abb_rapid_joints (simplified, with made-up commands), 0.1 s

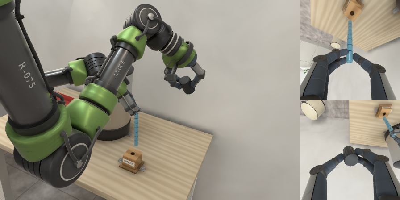R joints -22 10 120 -45 -86 -104, 600 -110 444, 56 11 -82, -48 85 -21, 24, tips 0 -22 145, 12 19 146, -12 20 145. L joints -20 -3 106 -35 -63 -85, 569 78 269, 49 -34 -80, 56 83 -1, 8, tips 0 13 145, 12 -12 144, -12 -12 143. Torso joints 803. Base. Camera 60 -545 724, 60 65 -46, 76 -64 10
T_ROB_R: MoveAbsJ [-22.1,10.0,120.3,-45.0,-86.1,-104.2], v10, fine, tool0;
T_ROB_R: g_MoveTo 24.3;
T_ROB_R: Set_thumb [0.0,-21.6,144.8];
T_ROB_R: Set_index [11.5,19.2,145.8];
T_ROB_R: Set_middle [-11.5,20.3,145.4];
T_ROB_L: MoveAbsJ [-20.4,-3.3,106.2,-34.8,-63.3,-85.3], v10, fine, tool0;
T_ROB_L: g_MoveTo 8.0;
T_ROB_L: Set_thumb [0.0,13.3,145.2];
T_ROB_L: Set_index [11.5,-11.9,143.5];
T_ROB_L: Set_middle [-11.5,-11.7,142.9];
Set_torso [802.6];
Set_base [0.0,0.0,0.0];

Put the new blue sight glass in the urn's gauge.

T_ROB_R: MoveAbsJ [-22.1,10.0,120.4,-45.0,-86.2,-104.2], v10, fine, tool0;
T_ROB_R: g_MoveTo 9.2;
T_ROB_R: Set_thumb [0.0,2.3,134.9];
T_ROB_R: Set_index [11.5,2.3,139.0];
T_ROB_R: Set_middle [-11.5,1.1,138.2];
T_ROB_L: MoveAbsJ [-20.3,-3.3,106.8,-34.7,-63.8,-85.6], v30, fine, tool0;
T_ROB_L: g_MoveTo 0.0;
T_ROB_L: Set_thumb [0.0,6.2,142.7];
T_ROB_L: Set_index [11.5,-5.7,140.8];
T_ROB_L: Set_middle [-11.5,-6.1,140.6];
Set_base [0.1,0.0,0.0];
